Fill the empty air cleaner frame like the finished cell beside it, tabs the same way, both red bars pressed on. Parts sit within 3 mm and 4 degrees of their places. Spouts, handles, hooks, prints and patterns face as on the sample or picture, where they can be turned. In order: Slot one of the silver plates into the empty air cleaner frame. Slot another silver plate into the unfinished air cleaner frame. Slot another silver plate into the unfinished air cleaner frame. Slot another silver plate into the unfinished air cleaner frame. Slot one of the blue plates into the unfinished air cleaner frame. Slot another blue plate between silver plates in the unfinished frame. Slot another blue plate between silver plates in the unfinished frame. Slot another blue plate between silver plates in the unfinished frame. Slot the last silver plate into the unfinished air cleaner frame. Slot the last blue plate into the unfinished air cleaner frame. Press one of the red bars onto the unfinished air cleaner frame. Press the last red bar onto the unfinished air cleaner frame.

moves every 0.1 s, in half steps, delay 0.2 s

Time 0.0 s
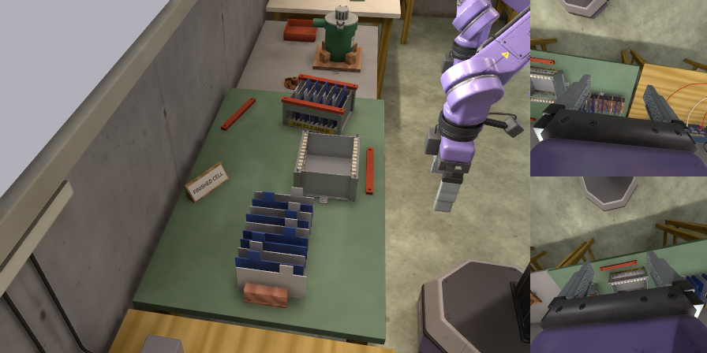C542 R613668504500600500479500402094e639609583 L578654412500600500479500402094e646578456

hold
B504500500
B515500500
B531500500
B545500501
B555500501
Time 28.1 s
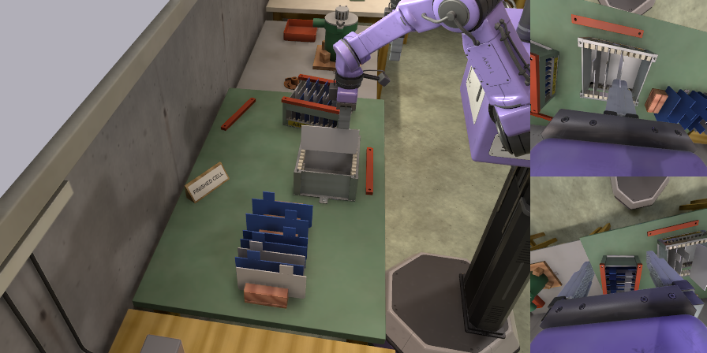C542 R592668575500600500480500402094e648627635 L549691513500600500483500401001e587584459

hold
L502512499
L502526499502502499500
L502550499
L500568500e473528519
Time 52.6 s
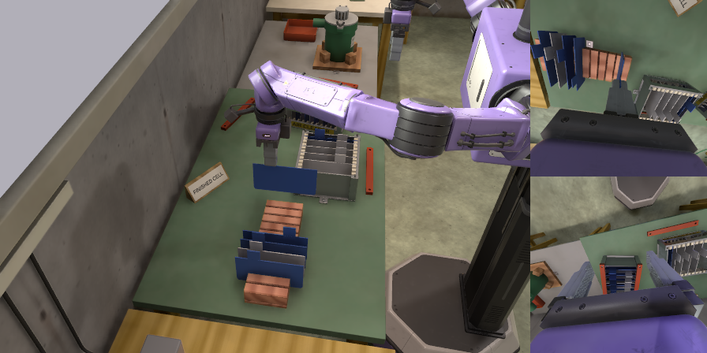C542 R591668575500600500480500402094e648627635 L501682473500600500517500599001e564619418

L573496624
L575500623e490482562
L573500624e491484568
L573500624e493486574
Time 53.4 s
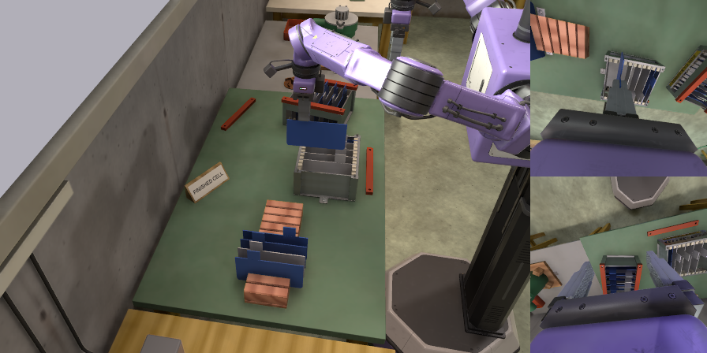C542 R591668575500600500480500402094e648627635 L524679511500600500517500599001e562612439

L540556568
L521560537
L511552517
L503534503
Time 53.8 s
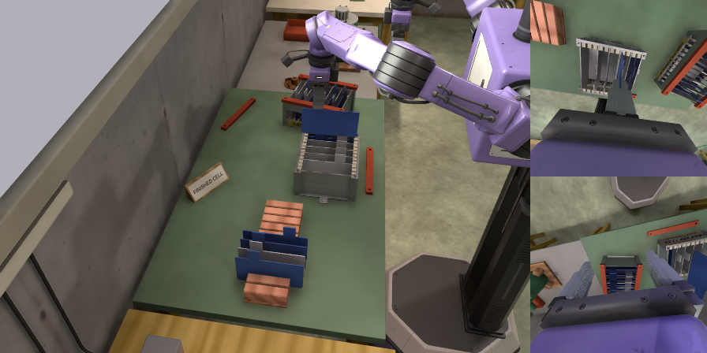C542 R592668575500600500480500402094e648627635 L533685526500600500517500599001e561614450

L502522499
hold
hold
L500500500
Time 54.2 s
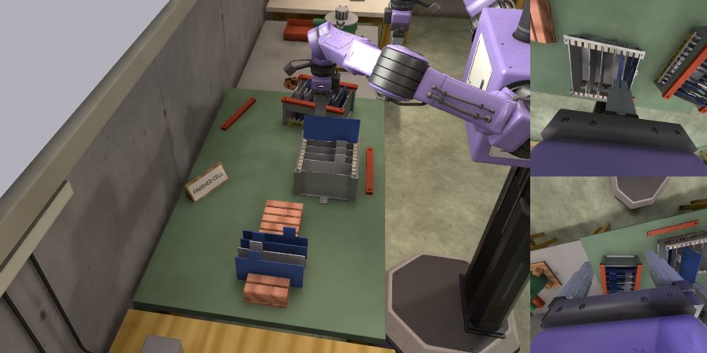C542 R591668575500600500480500402094e648627635 L534691528500600500517500599001e561615451

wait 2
L500512500
L500528500
L500550500
L500568500e487536505
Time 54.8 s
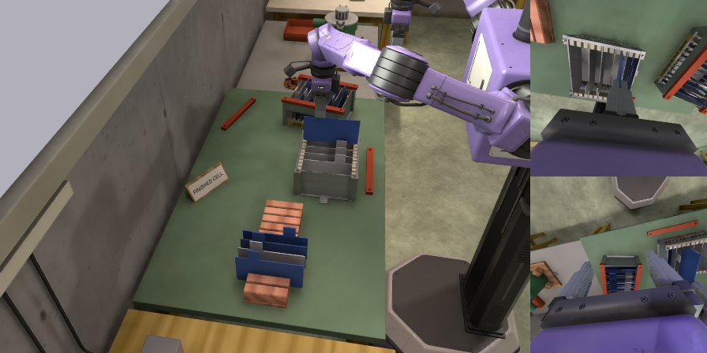C542 R591668575500600500480500402094e648627635 L534691528500600500517500599001e561616451

L500586500e486544508
L502594499e485552510
L502584499
L502564499
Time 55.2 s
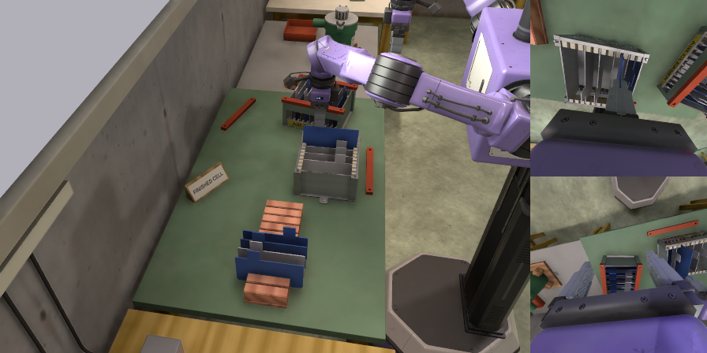C542 R591668575500600500480500402094e648627635 L534703528500600500517500599001e558623452

L500540500
L500524500
hold
L500504500
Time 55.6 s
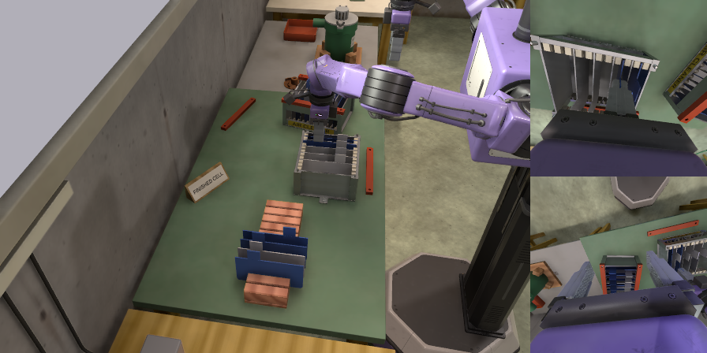C542 R591668575500600500480500402094e648627635 L534714528500600500517500598001e557627453

hold
hold
L502502499500500500512
hold
hold
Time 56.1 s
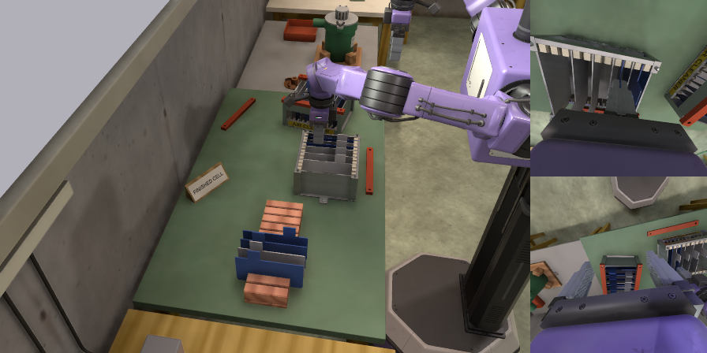C542 R591668575500600500480500402094e648627635 L534714528500600500517500598006e557627454

L500500500
L500490500
L500472500
L499440496
L496406491
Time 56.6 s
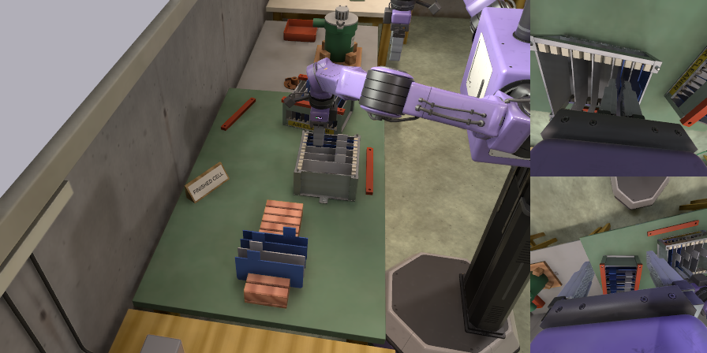C542 R591668575500600500480500402094e648627635 L534714528500600500517500598013e558627453

L487396468e512448459
L473410438e509458436
L459440402e506476412
L448468379e507490398
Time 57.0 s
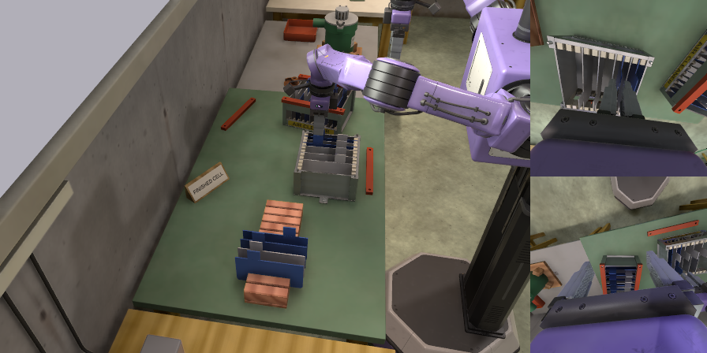C542 R592668575500600500480500402094e648627635 L533700525500600500517500599013e559619448

L442488366e510500395
L441498362e513508398
L441500362e517514401
L441502362
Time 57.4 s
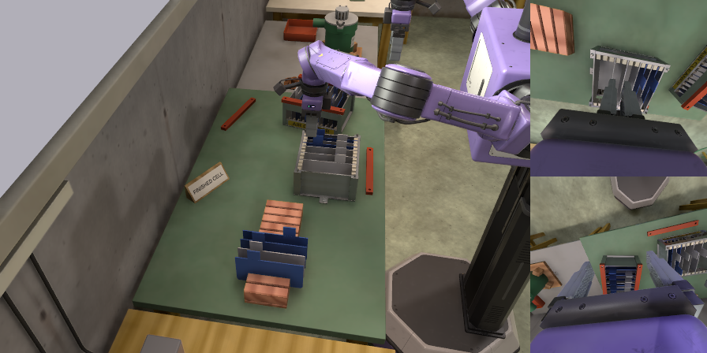C542 R591668575500600500480500402094e648627635 L525695506500600501517500598013e560618431

L440500360
L439500358
L440500360
L440500360e525524434
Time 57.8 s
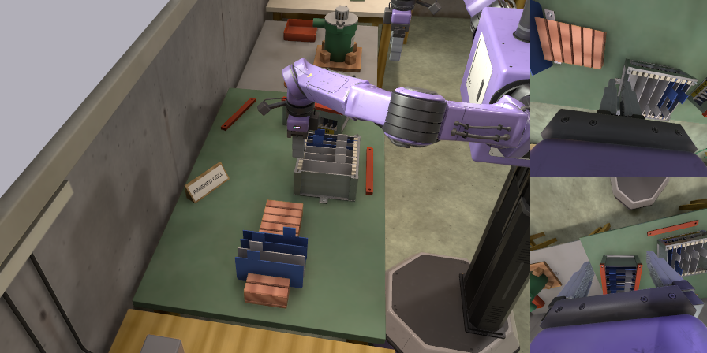C542 R592668575500600500480500402094e649627635 L515695484500600500517500598013e564621417

L441500362e526526440
L440500360e519528451
L440502360
L440502360
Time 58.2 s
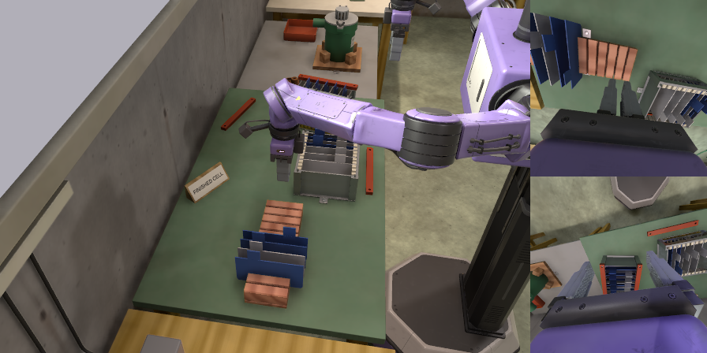C542 R592668575500600500480500402094e649627635 L505695462500600500517500598013e568624407

L445518373
L454544396
L469568426
L482576460
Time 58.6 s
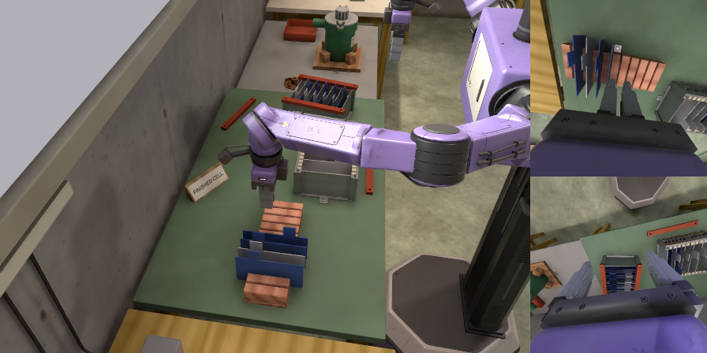C542 R592668575500600500480500402094e648627635 L495696440500600501517499598013e569628403

L493572483
L499560496
L500546500
L500530500
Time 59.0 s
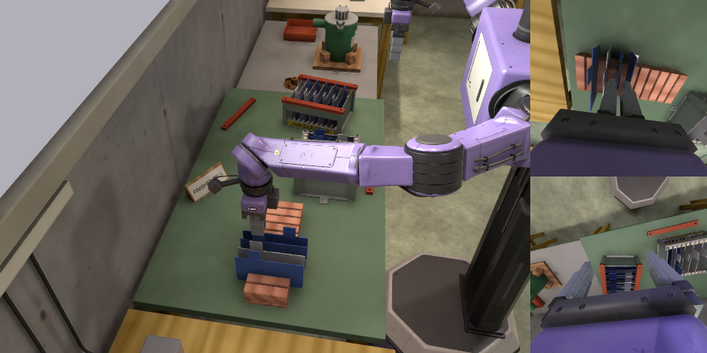C542 R591668575500600500480500402094e648627635 L492708433500600500517500598013e568633403

Le499514498
L500506500
hold
hold
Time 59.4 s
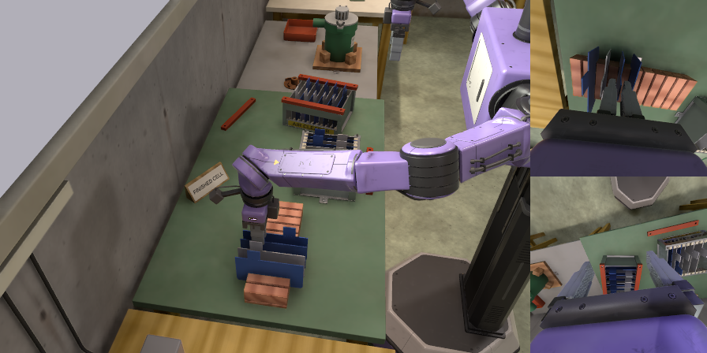C542 R591668575500600500480500402094e648627635 L492713433500600500517500598013e567634404

hold
hold
L500500500500500500487
hold
hold
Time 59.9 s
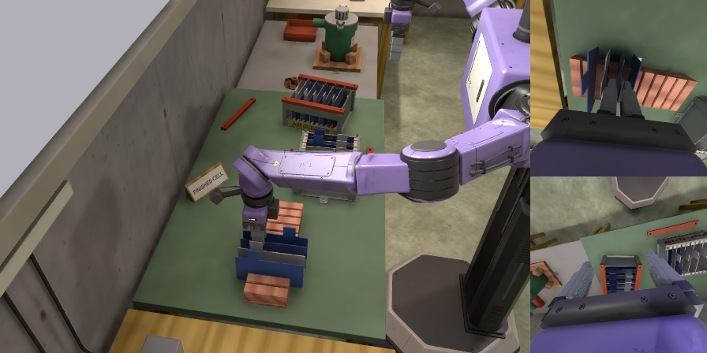C542 R591668575500600500480500402094e648627635 L492713433500600500517500598010e568635403

hold
L500492500
L500476500
L500444500
L500408500
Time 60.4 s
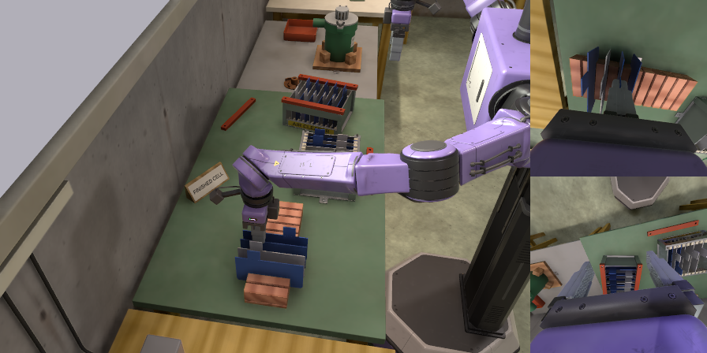C542 R591668575500600500480500402094e648627635 L492712433500600500517500598001e568635403

L501380502
L504364505
L511368523
L525384552e510454504
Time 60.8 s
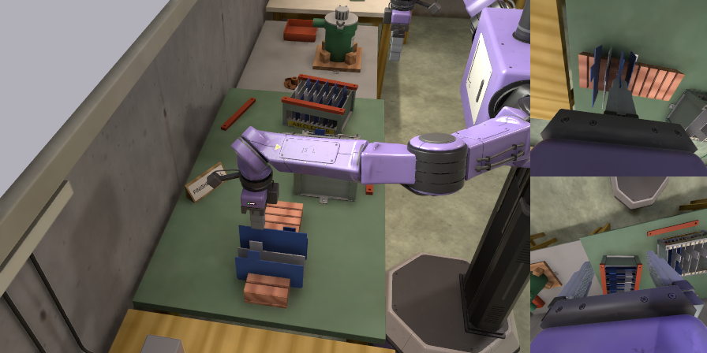C542 R591668575500600500480500402094e648627635 L492695433500600500517500599001e570628402

L540416583e506462509
L550450609e501468514
L558476623e495472521
L561492631e490476530
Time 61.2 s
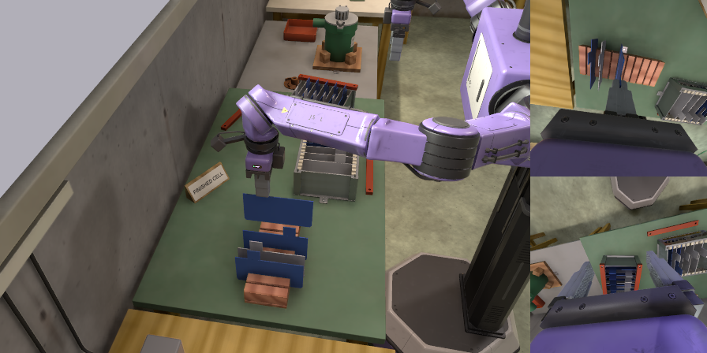C542 R591668575500600500480500402094e648627635 L497680444499600500517500598001e571621403

L561498633
L561500633
L561500633
L561500633
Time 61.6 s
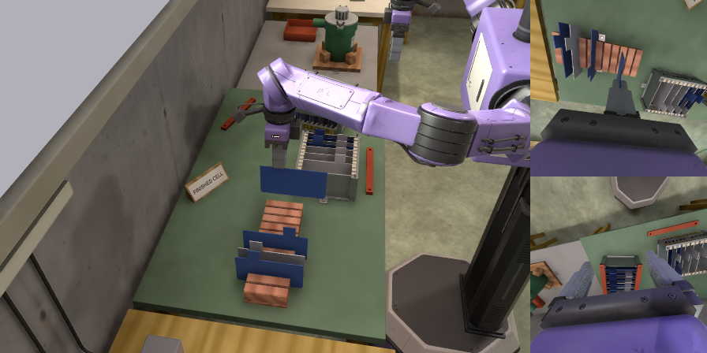C542 R591668575500600500480500402094e648627635 L507679465500600500517500598001e569617409

L563500632e480478564
L563500632e480480570
L563498632e481482576
L561498633e482482585
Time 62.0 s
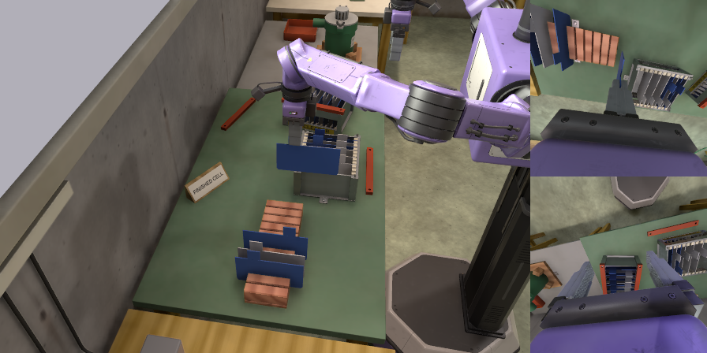C542 R591668575500600500480500402094e648627635 L517679486500600500517500599001e566613419

L561502631
L561508631
L555524616
L542546589
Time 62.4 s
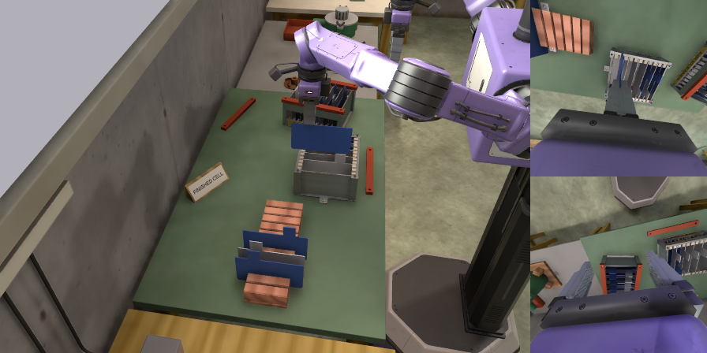C542 R591668575500600500480500402094e648627635 L527679508500600500517500598001e563610433

L527558556
L513558527
L504544509e488524509
L501528502
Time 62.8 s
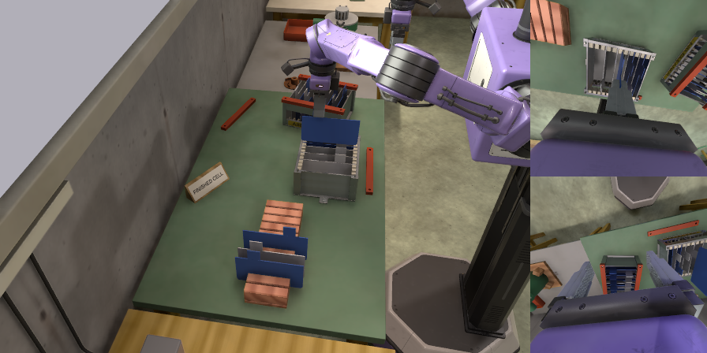C542 R592668575500600500480500402094e648627635 L533687520500600500517500598001e562612444

L500514500
L500506500
hold
hold
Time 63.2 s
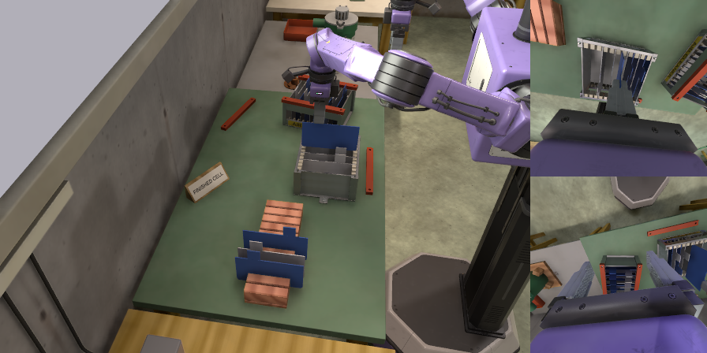C542 R591668575500600500480500402094e648627635 L533691520500600500517500598001e561614444

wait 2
L502512499
L502528499
L502550499
L502568499
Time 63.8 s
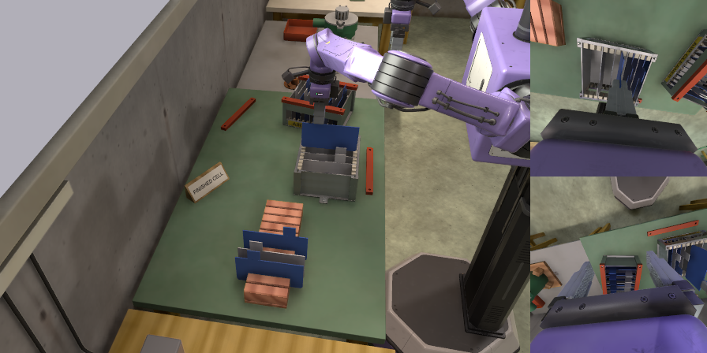C542 R592668575500600500480500402094e648627635 L533692520500600500517500598001e560615444

L500584500
L500594500e485548512
L500584500e487546510
L500564500
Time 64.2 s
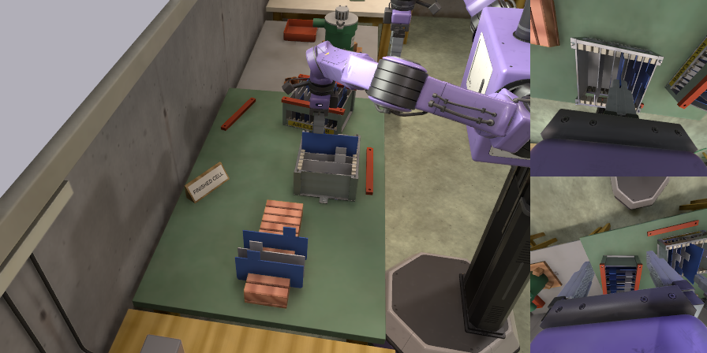C542 R591668575500600500480500402094e648627635 L533703520500600500517500599001e559620446

L500540500
L499524498
hold
hold
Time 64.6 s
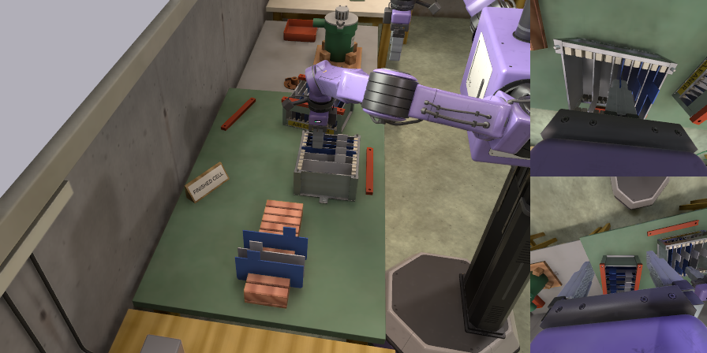C542 R591668575500600500480500402094e648627635 L533713520500600500517500598001e557625447

L500500500
hold
hold
L500502500500500500512
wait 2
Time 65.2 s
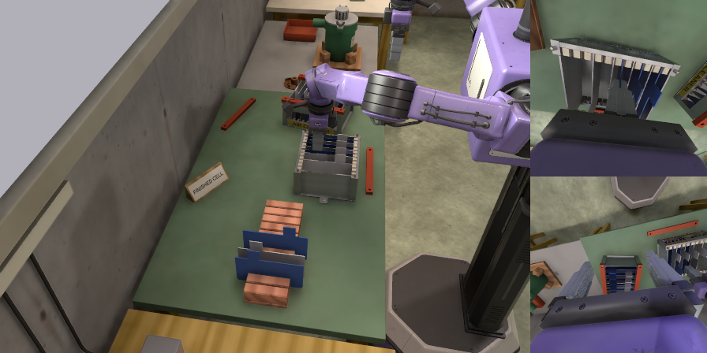C542 R592668575500600500480500402094e648627635 L533714520500600500517500598006e557626447

hold
L502490499
L502474499
L499444498
L498412494
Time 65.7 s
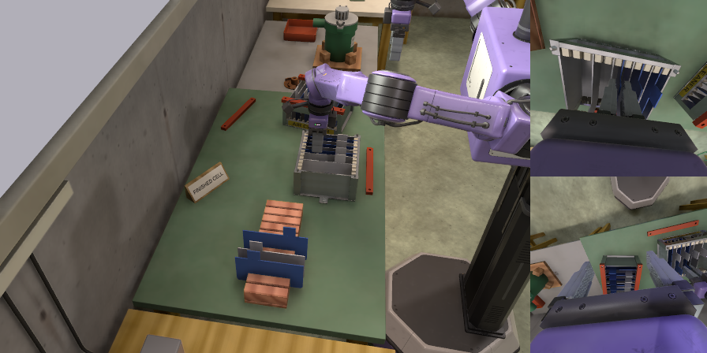C542 R591668575500600500480500402094e648627635 L533714520500600500517500598013e557625447

L490398474e515452462
L478410444e515462440
L465436411e514478417
L452466385
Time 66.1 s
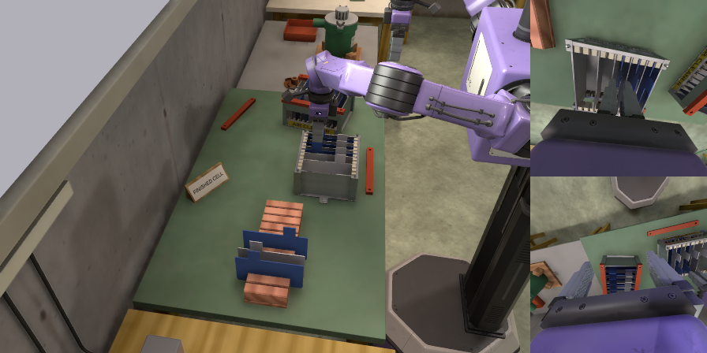C542 R592668575500600500480500402094e648627635 L532701518500600500517500598013e559618442

L447486371
L444496365
L444500365
L444502365e524520413
